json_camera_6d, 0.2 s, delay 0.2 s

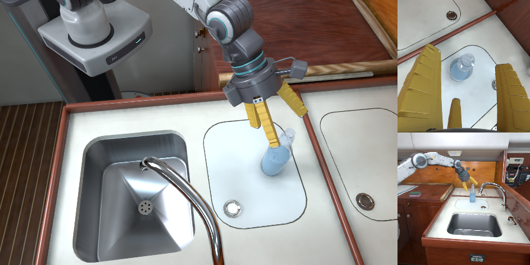R 169 -8 580, 47 76 44, -27 60 -75, 88. Camera 1526, 1 -53 -85
{"arm": {"position": [0.169, -0.008, 0.580], "rotation": [0.839, -0.235, -0.490, -0.271, 0.601, -0.752], "gripper": 0.088}}

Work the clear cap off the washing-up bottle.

{"arm": {"position": [0.183, 0.016, 0.593], "rotation": [0.835, -0.240, -0.495, -0.275, 0.598, -0.753], "gripper": 0.052}}
